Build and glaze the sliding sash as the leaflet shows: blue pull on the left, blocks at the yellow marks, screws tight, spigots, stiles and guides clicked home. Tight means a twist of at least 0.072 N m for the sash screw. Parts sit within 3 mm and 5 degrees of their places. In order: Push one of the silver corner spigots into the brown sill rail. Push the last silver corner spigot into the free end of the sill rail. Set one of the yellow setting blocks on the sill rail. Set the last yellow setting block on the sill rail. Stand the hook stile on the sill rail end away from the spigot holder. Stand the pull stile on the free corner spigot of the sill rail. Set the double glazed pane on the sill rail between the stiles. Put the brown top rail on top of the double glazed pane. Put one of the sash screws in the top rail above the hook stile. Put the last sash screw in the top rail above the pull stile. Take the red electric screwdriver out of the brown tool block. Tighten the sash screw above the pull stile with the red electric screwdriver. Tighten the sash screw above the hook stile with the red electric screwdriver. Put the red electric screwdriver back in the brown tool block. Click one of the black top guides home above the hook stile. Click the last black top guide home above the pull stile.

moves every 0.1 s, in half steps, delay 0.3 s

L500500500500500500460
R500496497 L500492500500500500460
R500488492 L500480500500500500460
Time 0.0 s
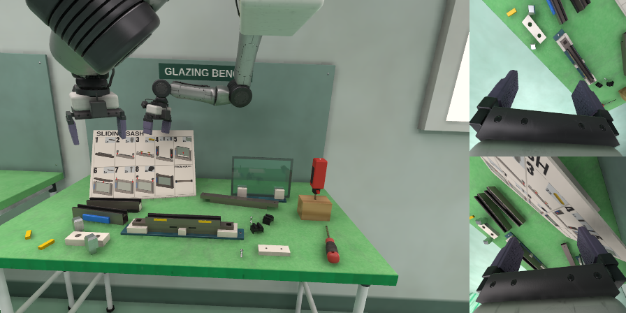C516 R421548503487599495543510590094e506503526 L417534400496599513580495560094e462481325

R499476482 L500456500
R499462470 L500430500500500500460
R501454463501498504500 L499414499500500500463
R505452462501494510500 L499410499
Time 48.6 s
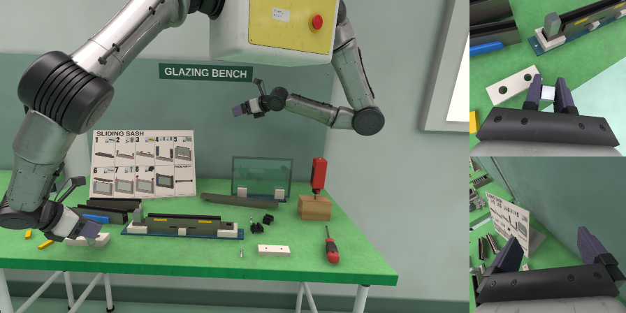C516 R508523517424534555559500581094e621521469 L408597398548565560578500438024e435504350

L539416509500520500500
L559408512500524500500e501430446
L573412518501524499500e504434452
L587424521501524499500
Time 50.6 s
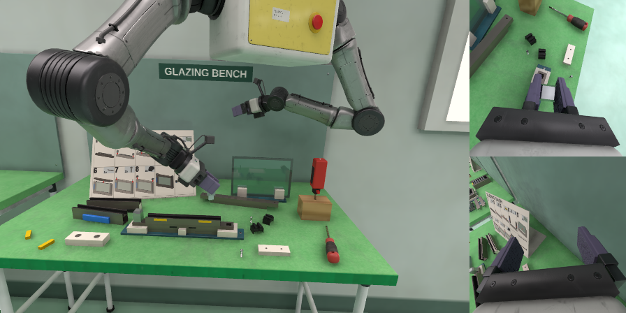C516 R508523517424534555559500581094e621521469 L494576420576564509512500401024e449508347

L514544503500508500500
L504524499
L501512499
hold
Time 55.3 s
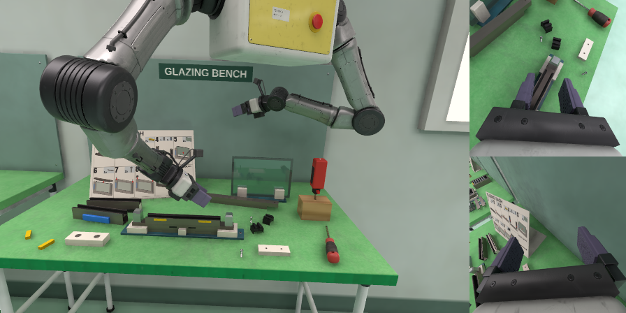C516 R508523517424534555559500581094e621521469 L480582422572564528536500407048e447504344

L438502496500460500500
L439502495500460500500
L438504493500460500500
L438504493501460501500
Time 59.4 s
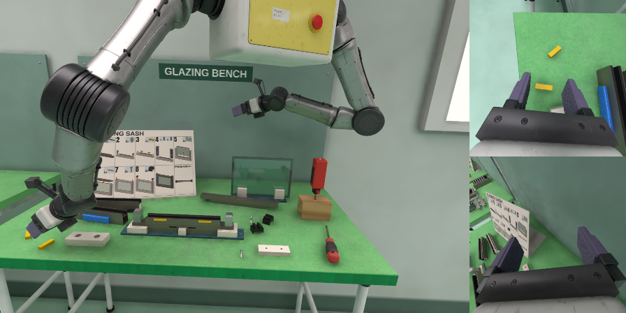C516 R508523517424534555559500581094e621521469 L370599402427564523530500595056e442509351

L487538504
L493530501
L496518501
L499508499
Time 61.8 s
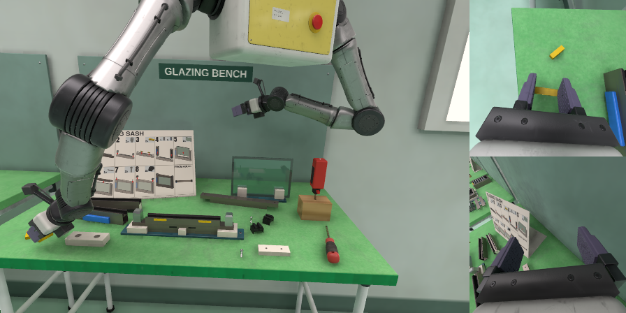C516 R508523517424534555559500581094e621521469 L367603402427565522529500596039e441512355

hold
L514494503500504500500
L532486508500512500500
L562476512500522500500
L587470518500532500500e540472453
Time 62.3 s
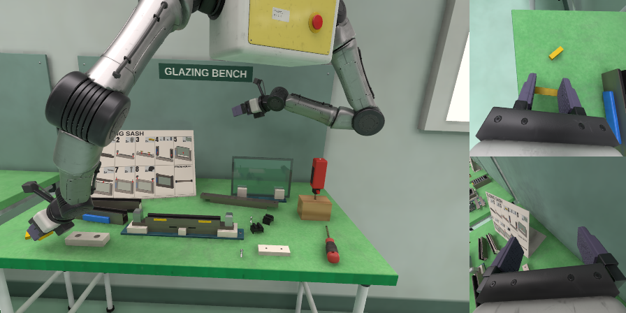C516 R508523517424534555559500581094e621521469 L367602402427564522529500596039e440511354

L606470523503536500500e552472453
L614472526503538500500e553474457
L617478526501540501500e554478464
L618482525500540500500e557482470
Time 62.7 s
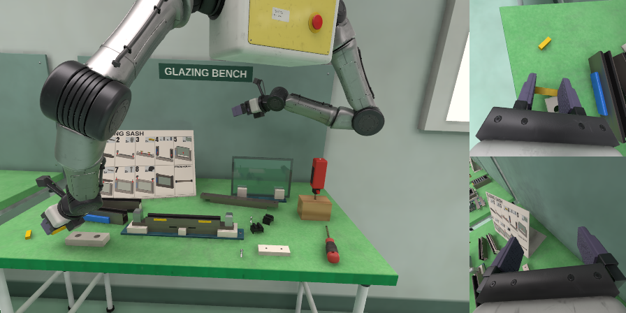C516 R508523517424534555559500581094e621521469 L379597405431565532542501591039e444506347

L620486526500540500500e561486477
L621488527501540499500e563488481
L620492526501538499500e555490485
L621494525500538500500e534486486
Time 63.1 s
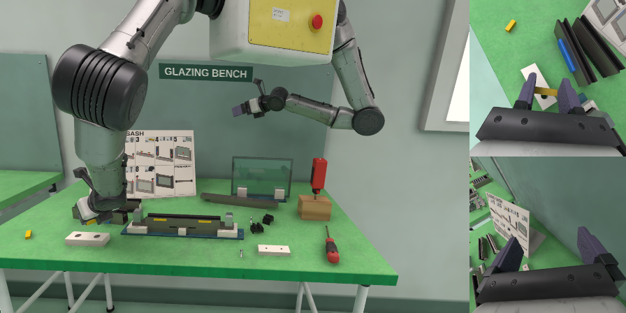C516 R508523517424534555559500581094e621521469 L406592411444564552568500574039e458501338

L621494525501540501500e504484487
L620496523503540500500e485486490
L620498523501540499500e480492494
L623500523500540500500e486498500
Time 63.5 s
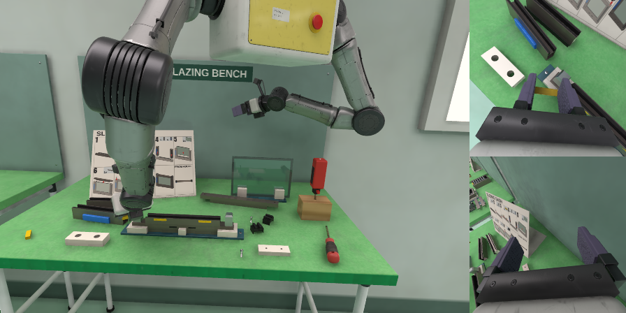C516 R508523517424534555559500581094e621521469 L428591416458565564583500555039e466499336

L623500523500540500500e493504504
L621500522500538500500
L613502519501536499500
L604504519501534499500
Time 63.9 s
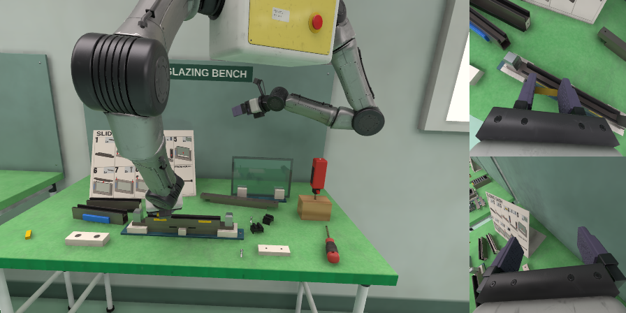C516 R508523517424534555559500581094e621521469 L452590421477564573595500530039e464497335

L572506514500524500500
L541508508499514499500
L517508503
L503506500
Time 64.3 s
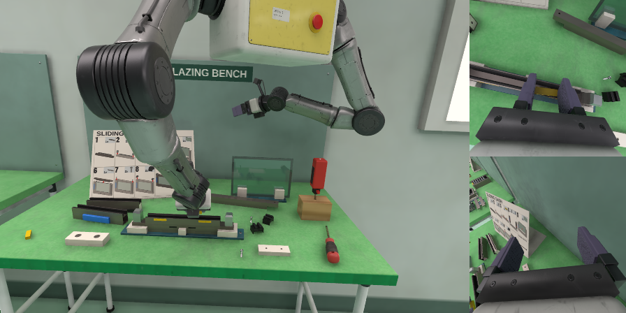C516 R508523517424534555559500581094e621521469 L476590425496563577600500504039e465500337

L500504500
hold
hold
hold
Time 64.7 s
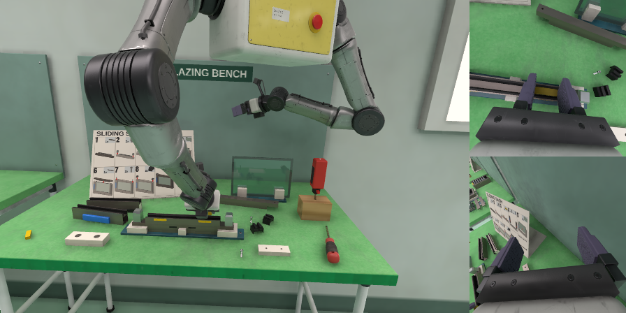C516 R508523517424534555559500581094e621521469 L482592426502564577600500498039e466501338

L500502500
L500504500499502501500
L500508500
L500510500
L499516501
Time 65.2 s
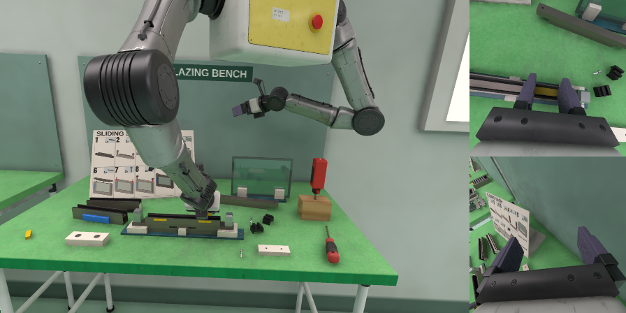C516 R508523517424534555559500581094e621521469 L482592426502564577600500498039e466501338

L500522500
L500520500
L499514499
hold
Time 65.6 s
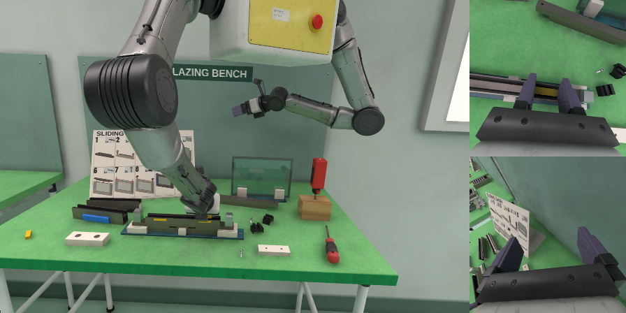C516 R508523517424534555559500581094e621521469 L482595426502564577600500497039e465503339

L500502500
hold
hold
L501500499500500500514
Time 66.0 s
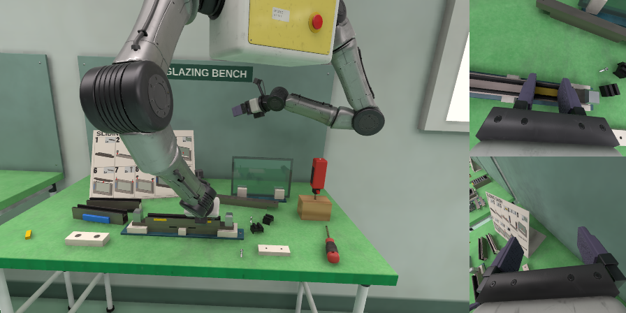C516 R508523517424534555559500581094e621521469 L481597426502564577600500497039e462505342

L501500499500500500508
hold
hold
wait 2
L499496499
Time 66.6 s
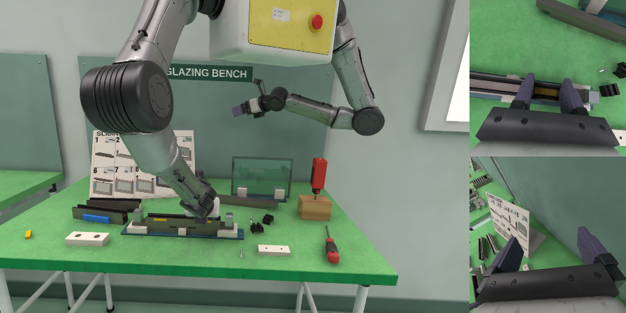C516 R508523517424534555559500581094e621521469 L481597426502564577600500497049e463505341

L499488496
L497474491500498500500
L492460486500496500500
L478456485500490500509
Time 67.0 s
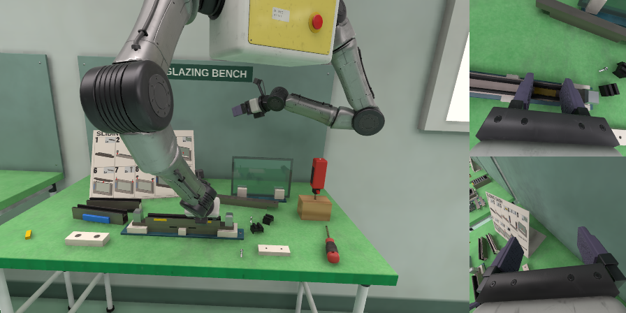C516 R508523517424534555559500581094e621521469 L482597426502564577600500497047e463505341

L455466488500480500500
L435478493500470500500
L419488497501464501500
L412494499501460501500
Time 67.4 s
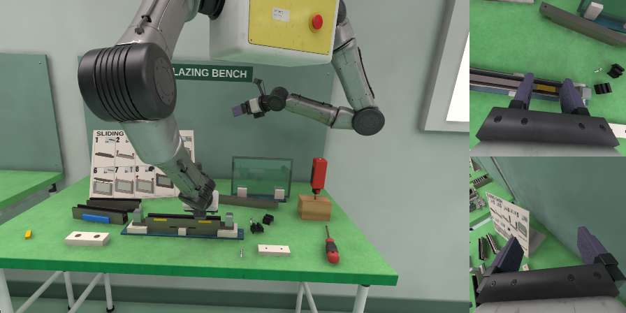C516 R508523517424534555559500581094e621521469 L479590423499565576600500501047e466499336

L411496500500460500500
L414498500500460500500e589510517
L419498497500462500500e589516525
L421498496501464501500e524516516
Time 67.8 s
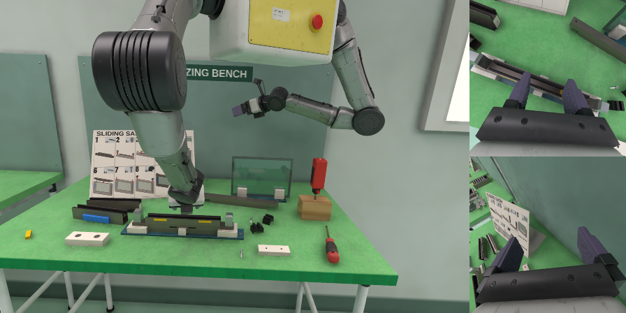C516 R508523517424534555559500581094e621521469 L464587422481564574597500524056e472496334

L417498494501462501500
L410500496499460501500
L412502496499460499500
L414502497500460500500
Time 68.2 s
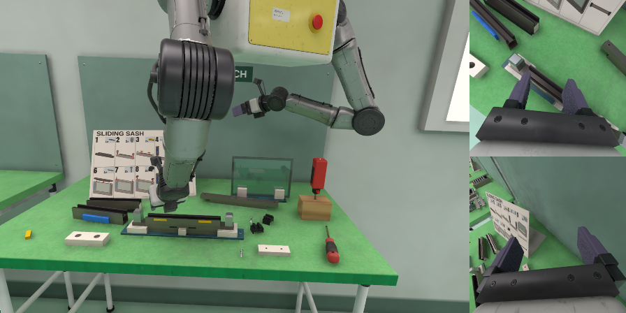C516 R509523518424534555559500581094e621521469 L447587422463564567587499549056e485498337

L412504493500460500500
L412506496500458500500
L412506496499458501500
L415506496499460501500
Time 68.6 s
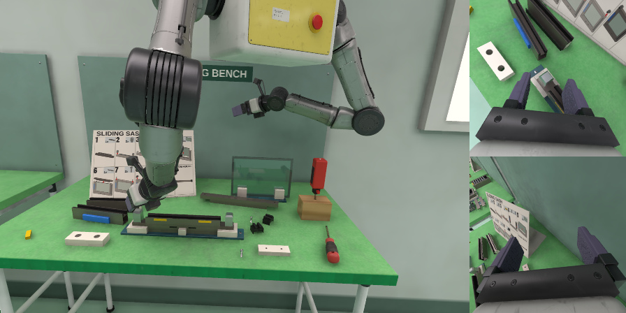C516 R508523517424534555559500581094e621521469 L429587420445564554570500572056e475502339

L415506493500460500500
L414508492500460500500
L415508493500460500500
L418510493500460500500
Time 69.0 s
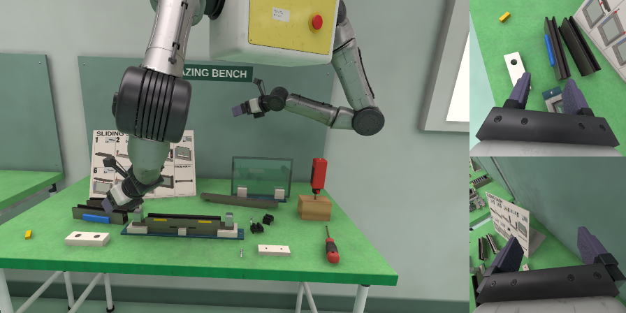C516 R508523517424534555559500581094e621521469 L411588419432564536546500589056e470508344

L417510494500460500500
L419512494499460499500
L417512494499460499500e473538565
L418512493500458500500e473538570
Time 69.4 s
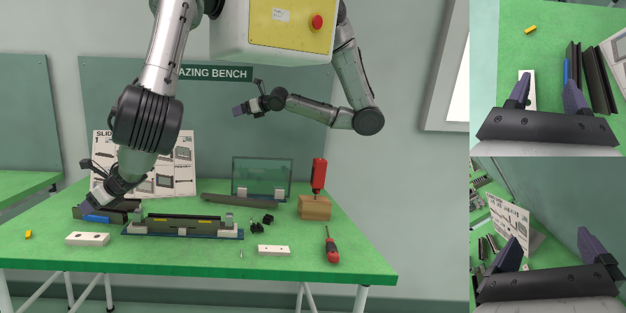C516 R508523517424534555559500581094e621521469 L391590417424564513516499599056e463517355

L421514493500458500500
L421516493500460500500
L419516494499460501500
L422516494499460501500
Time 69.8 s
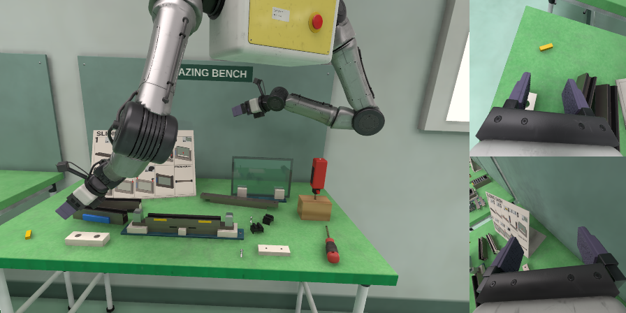C516 R508523517424534555559500581094e621521469 L376592416424564493491500600056e458523365

L427516496500462500500
L432514493500466500500
L449510496500474500500
L470506498500484500500
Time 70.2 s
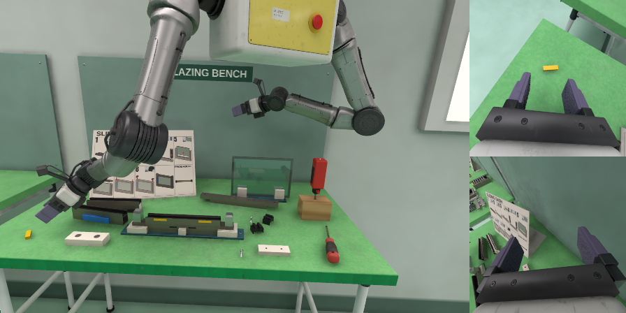C516 R508523517424534555559500581094e621521469 L360596415429564471463500593056e448528381

L489504500
hold
hold
L500504500
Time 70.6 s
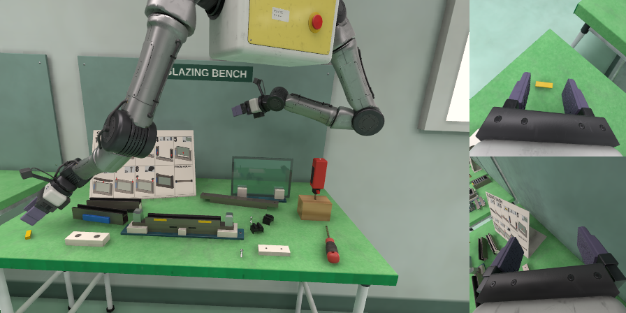C516 R508523518424534555559500581094e621521469 L349598414435564459446499584056e439528394

L497512497
L494524494
L492532491499498499500
L490538490
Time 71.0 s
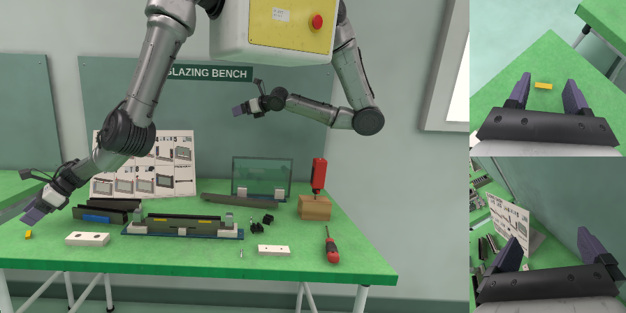C516 R508523517424534555559500581094e621521469 L349599413436564458445500584056e438528394

L489536491
L492528494
L496518496
hold
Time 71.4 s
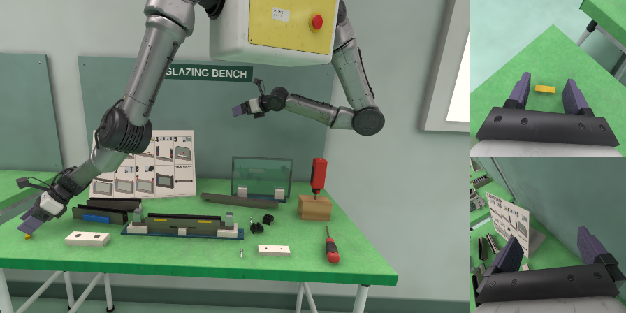C516 R508523517424534555559500581094e621521469 L347606412436564457444501583056e434528399

hold
L500500500
L500502500500500500460
L500502500500500500460
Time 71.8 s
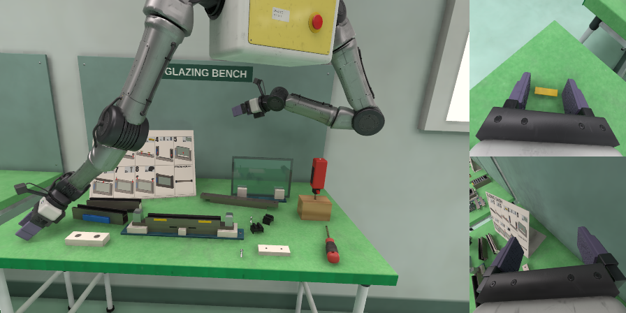C516 R508523517424534555559500581094e621521469 L346609411436564457444500583056e431527402

L500500500500500500460
hold
L500498500500500500460
L500500500500500500460
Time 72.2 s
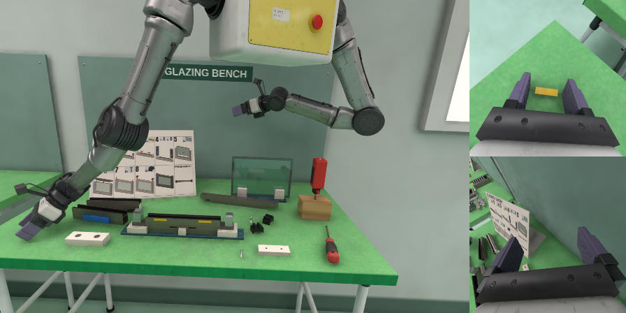C516 R508523517424534555559500581094e621521469 L346609411436564457444501583056e431527403

L500500500500500500490
L500500500500500500490
L500496500500500500490
L500490500
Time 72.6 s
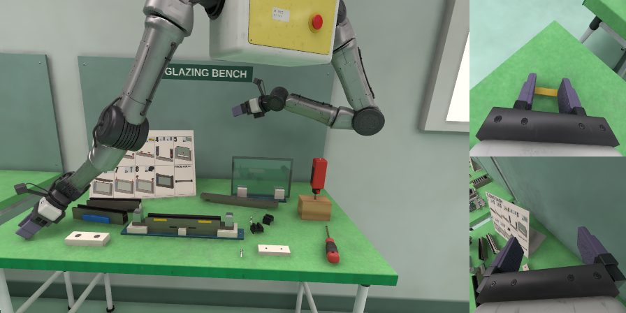C516 R508523517424534555559500581094e621521469 L346609411436564457444501583039e431527402

L500480500
L500472500
L500468500
L500474500
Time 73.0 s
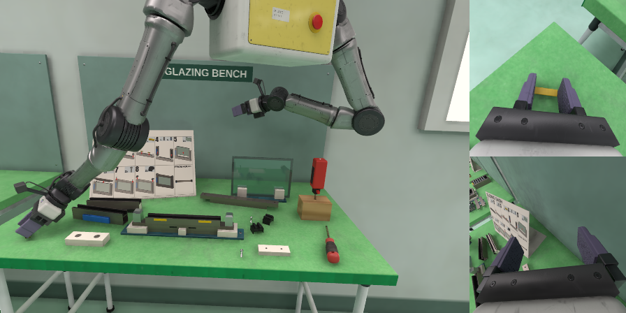C516 R508523517424534555559500581094e621521469 L346608411436564457444501583039e432527402

L500484500
hold
hold
hold
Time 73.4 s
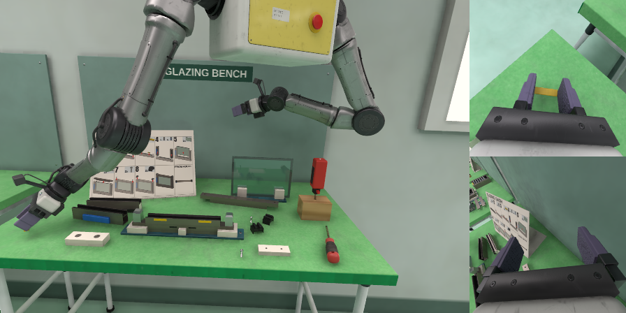C516 R508523517424534555559500581094e621521469 L346602411436564457445500583039e434527397

hold
L506496503500506500500
L514488509500512500500
L529480516500522500500
L539472523500530500500e548504443
L546468525500538500500
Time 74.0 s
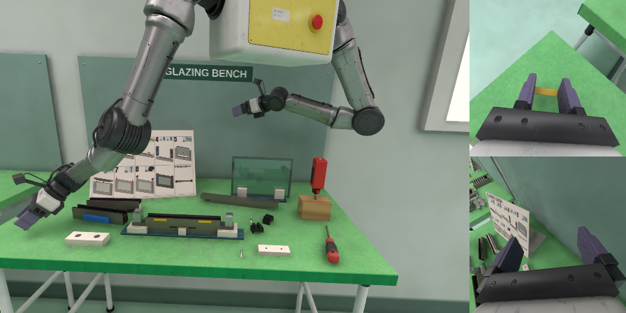C516 R508523518424534555559500581094e621521469 L346601411436564458446501584039e435527395

L552466525500540500500
L553464524500540500500
L553466524501540501500
L555470522501540501500
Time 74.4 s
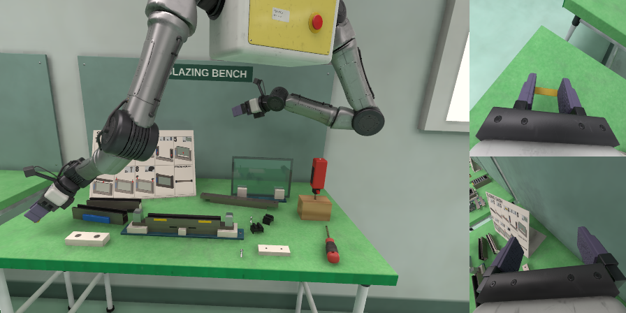C516 R508523517424534555559500581094e621521469 L354596416429564471463501593039e444528385

L559472521500540500500
L561474519500540500500
L562474518500542500500
L562478515500542500500
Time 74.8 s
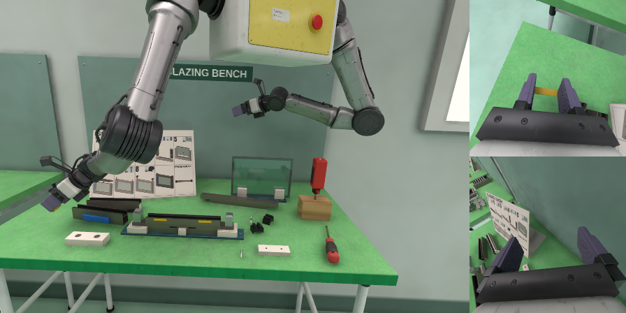C516 R508523517424534555559500581094e621521469 L365589420424564493490500600039e450524370

L565480515501540499500e511464448
L566482514501540499500
L568484512500540500500
L566486508501540501500
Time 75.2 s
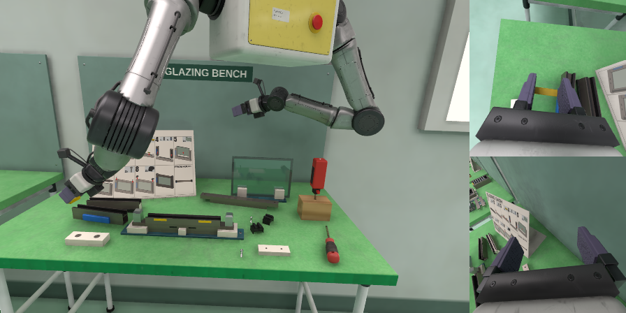C516 R508523517424534555559500581094e621521469 L379583425425564517523501597039e453515354

L568488507501540501500
L572490505500540500500
L572492505500540500500
L571496504500540500500
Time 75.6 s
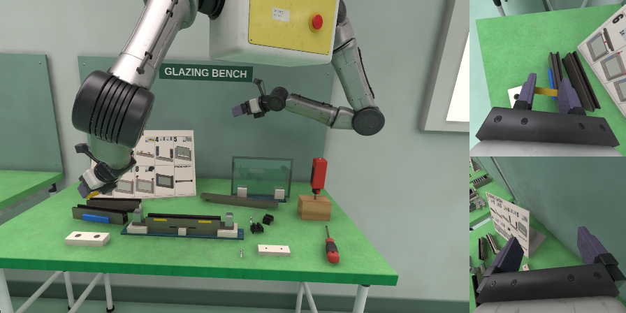C516 R508523517424534555559500581094e621521469 L392580427432564535546500589039e454509347

L572498503500540500500
L572500500500540500500
L572504500501540499500
L571508498501540499500
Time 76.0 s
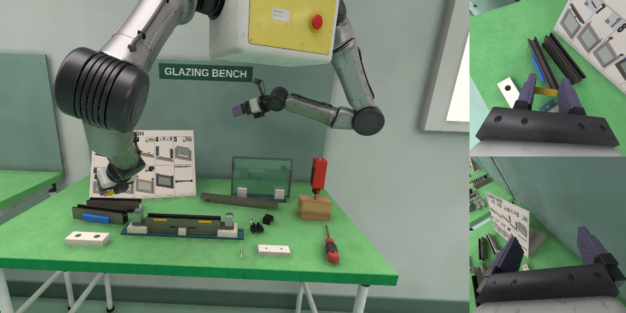C516 R508523517424534555559500581094e621521469 L406578428444564553569500572039e454502340

L572510497500540500500
L571514496500540500500
L571518496500540500500
L569526494500540500500
